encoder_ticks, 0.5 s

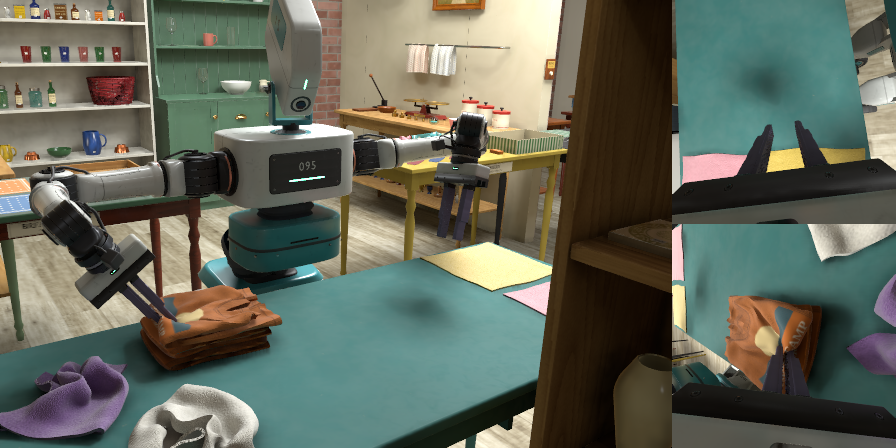R joints 95 93 -92 89 -54 93 0, 359 -438 841, 2 59 -81, -2 -81 -59, 5. L joints 105 69 -83 117 -70 86 -39, 409 233 911, 14 -31 -94, -99 -2 -14, 40. Torso joints 210. Base. Camera 1396 -782 1350, -79 55 -29, 57 82 2
3133,3101,997,3062,1430,3109,2047,5,3238,2831,1100,3381,1246,3031,1607,40,210,0,0,2048

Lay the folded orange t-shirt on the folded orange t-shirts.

3135,3097,1001,3046,1430,3125,2044,24,3239,2831,1100,3382,1246,3031,1608,40,210,0,0,2048
